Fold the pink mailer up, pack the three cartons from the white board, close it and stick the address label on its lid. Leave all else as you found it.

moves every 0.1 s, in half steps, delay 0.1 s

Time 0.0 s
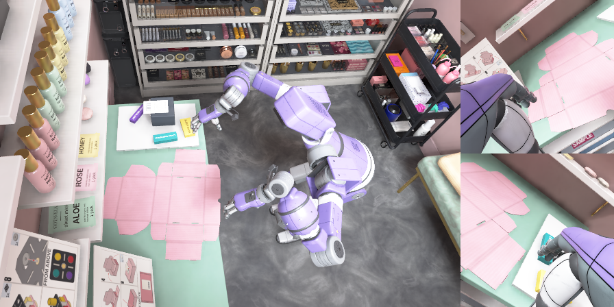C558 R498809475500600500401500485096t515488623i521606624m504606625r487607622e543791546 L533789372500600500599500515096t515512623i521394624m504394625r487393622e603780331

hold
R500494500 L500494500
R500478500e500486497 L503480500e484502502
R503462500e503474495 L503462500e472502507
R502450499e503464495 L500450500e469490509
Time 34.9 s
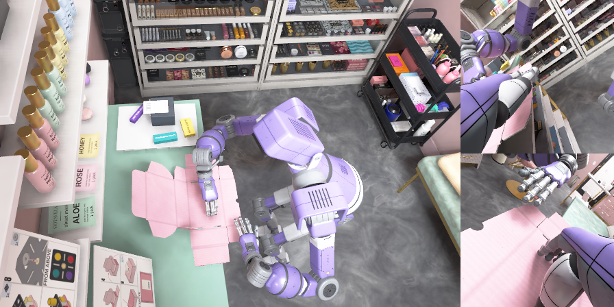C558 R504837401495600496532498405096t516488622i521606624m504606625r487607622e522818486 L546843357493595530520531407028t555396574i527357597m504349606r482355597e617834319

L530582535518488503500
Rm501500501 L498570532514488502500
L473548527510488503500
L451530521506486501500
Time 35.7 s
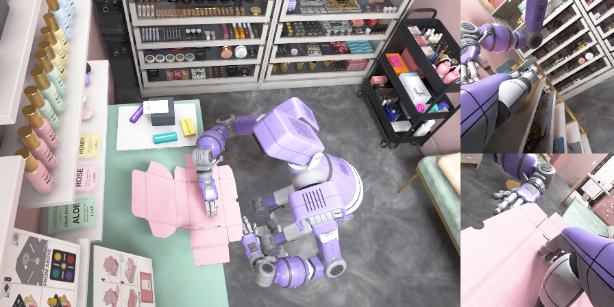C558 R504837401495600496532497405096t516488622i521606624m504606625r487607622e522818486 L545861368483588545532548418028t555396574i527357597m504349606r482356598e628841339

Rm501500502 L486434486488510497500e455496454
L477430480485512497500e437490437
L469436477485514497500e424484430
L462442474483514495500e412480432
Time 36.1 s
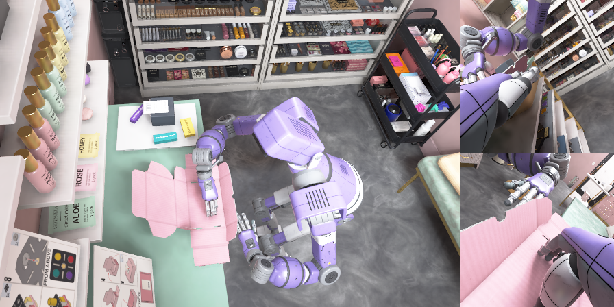C558 R504837401495600495532497405096t516488622i521606624m504607626r487607622e522818486 L542848365488592537529539413028t555396574i527357597m504349606r484358601e619840330

Rm501499501 L456452476482510494500r497496495
L451462477482506494500r496495494
Rm501499500 L455474479483504495500
L462480481485502497500r495496495
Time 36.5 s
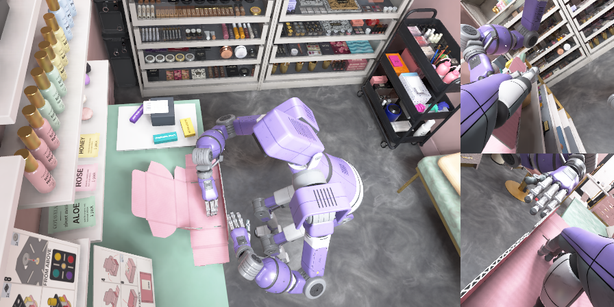C558 R504837401495600495532497405096t516488622i521606624m504606626r487607622e522818486 L534838360494597525522526406028t555396574i527357597m504349606r486356599e600835317

L480490485490502497500r494497496
L507506487499502498500e517480479
Rm502499501 L533518484502502499500r493499498e554480478
L545526477500502500500r493501501
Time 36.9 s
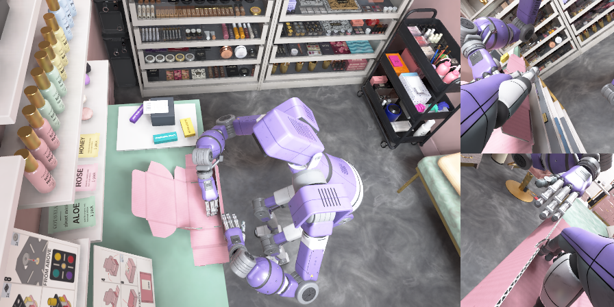C558 R504837401495600496532497405096t516488622i521606624m504607625r487607622e522818486 L531836357496598518518518403028t555396574i527357597m504349605r484352593e595830312

L543530468493504498500r494501501
L532532454483506495500r496501501
L521526455481504495500r498502503
L510514474488502497500r500503503
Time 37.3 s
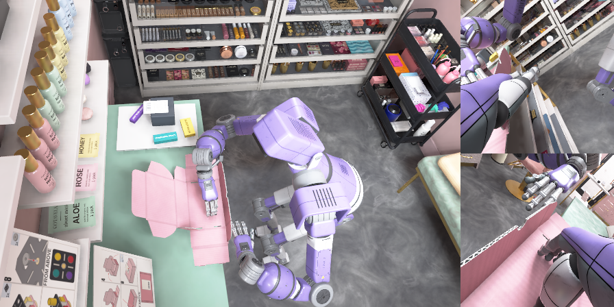C558 R504837401495600496532497405096t516488622i521606624m504607625r487607622e522818486 L539842350497599512515513402028t555396574i527357597m504349605r479352593e606827309

hold
L499502498499500498500
Lr501501501
Lr502502502
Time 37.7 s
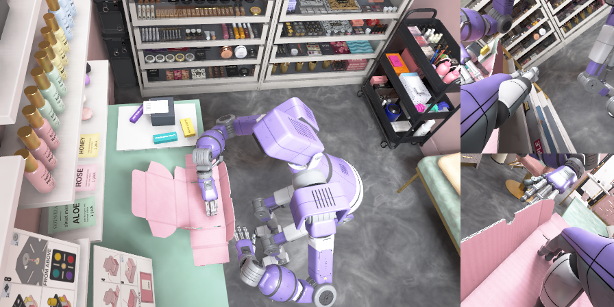C558 R504837401495600496532497405096t516488622i521606624m504607625r487607622e522818486 L541844347498600507514507401028t555396574i527357597m504349605r479355597e607826308

Lr503502502
Lr503502503
hold
Rm501498501
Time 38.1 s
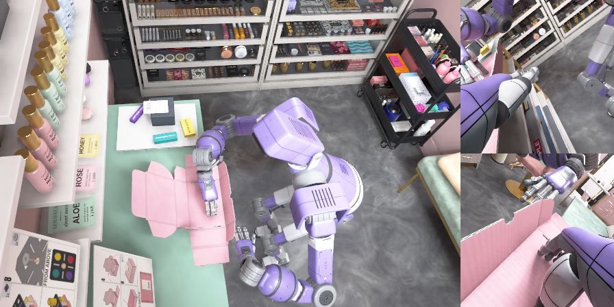C558 R504837401495600496532497405096t516488622i521606624m504607625r487607622e522818486 L541844347499600507514507401028t555396574i527357597m504349605r482357599e607826308

Lr500499499
Lr500498498
Lr500497497
hold
Lr499498498
Lm500500499
Lr499498498
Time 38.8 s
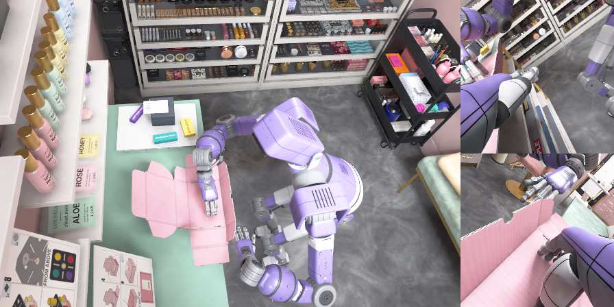C558 R504837401495600496532497405096t516488622i521606624m504607625r487607622e522818486 L541844347499600507514507401028t555396574i527357597m504349605r483354597e607826308

Lm500500499
Lm500495494r499500500
Rm502498502 Lm500495494r499501501
hold
L499498496
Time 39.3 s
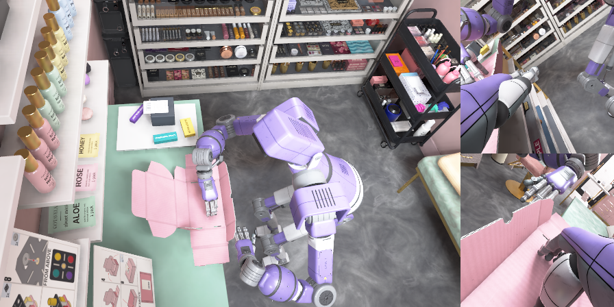C558 R504837401495600496532497405096t516488622i521606624m504607625r487607622e522818486 L541844347499600507514507401028t555396574i527357597m504350606r482354596e607826308

L503492475504496499500r500499498
L501484453506492501500r500500499e519478485
Rt501504501 L479478463r500501500e495462468
Rm501498500 L453472486499498498500
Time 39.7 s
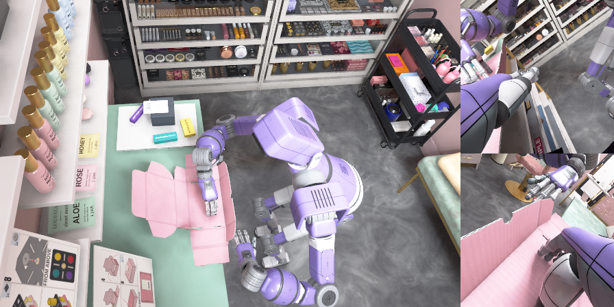C558 R504837401495600495532497405096t516488622i521606624m504606626r487607622e522818486 L541842342498600509516509402028t555396574i527357597m504350606r482354596e609824306

L441470503496500498500r500502501
L443470515496500501500r499502501
L445472524496498501500r499500500
L448480531496498498500r498498499
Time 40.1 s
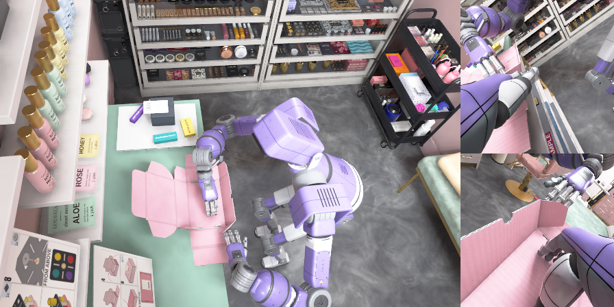C558 R504837400495600496532497405096t516488622i521606624m504606625r487607622e522818486 L530835341499600507517507402028t555396574i527357597m504350606r484358599e597818301

L454494545496500498500m499496495r499499500
L463508553494500499500m499495494r500500501
L474520557496500501500m499495493r500499500
L483526552496500501500
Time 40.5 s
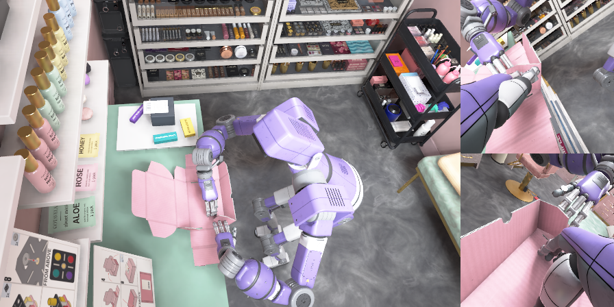C558 R504837400495600496532497405096t516488622i521606624m504606625r487607622e522818486 L521834350500600502517502402028t555396574i527357597m504350606r482356598e583819304

Rm502498502 Lm500500499
Rt501504500 L503500495
L514486460503500500500
L523480436507498502500m500496495
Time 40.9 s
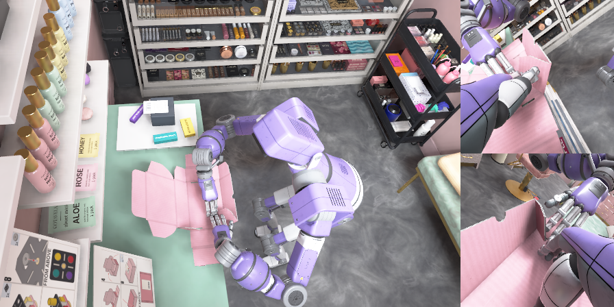C558 R504837401495600495532497405096t516488622i521606624m504607625r487607622e522818486 L519837356500600500517500401027t555396574i526357597m504351607r482355598e580821306

L529486421510492503500e567482475
L535496413512486503500
L540506409512482503500
Rt501504501 L545512405510480503500
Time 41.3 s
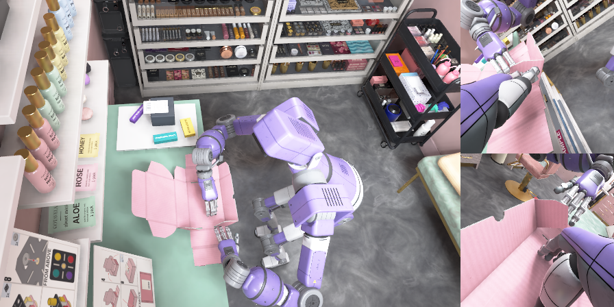C558 R504837401495600495532497405096t516488622i521606624m504607626r487607622e522818487 L525834341498600508523508403028t555396574i527357597m504350607r482355598e593817301

Rm501497501 L549510405502484499500e568496502
L552506408495488497500
L551506410492490496500
L549508417491490495500e547474495
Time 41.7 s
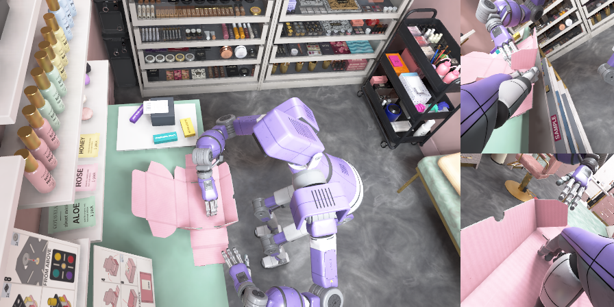C558 R504837401495600495532497405096t516488622i521606624m504607625r487607622e522818486 L535835320495599510535511407028t555396574i527357597m504350607r482355598e610816301

L533528448495492497500e537482499
L513548482499494498500
Rt501504501 L503558495502496499500
Rm502497501 L502558499503496500500
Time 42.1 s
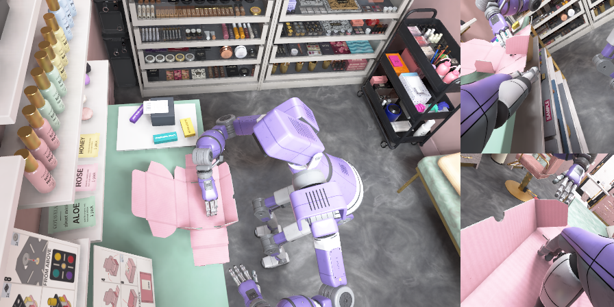C558 R504837401495600495532497405096t516488622i521606624m504607625r487607622e522818486 L543841308496600507540508409028t555396574i527357597m504350606r482355598e618814302

L502558499503496500500
L503552498503496500500
L502532499
Rt500504501 L500510500
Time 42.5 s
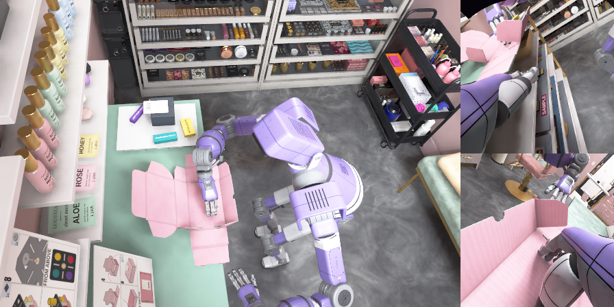C558 R504837400495600495532497405096t516488622i521606624m504606625r487607622e522818486 L544853308496599509543510410028t555396574i527357597m504350606r482355598e619819305

hold
hold
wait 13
Re509516493
Re521538475
